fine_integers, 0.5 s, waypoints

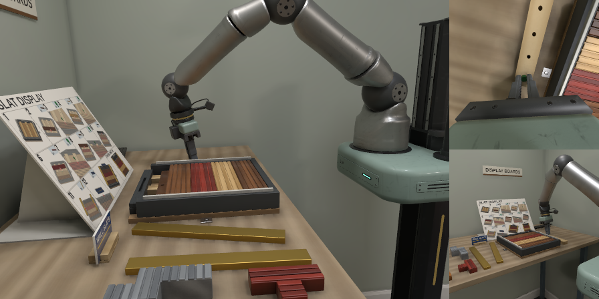R 579 -100 889, -18 -5 -98, -28 96 0, 11. Base. Camera 598 884 1150, -11 -97 -23, -99 12 -3
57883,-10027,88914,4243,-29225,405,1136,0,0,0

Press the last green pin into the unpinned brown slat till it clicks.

59568,-6462,94672,3206,-29913,270,245,-2,0,0
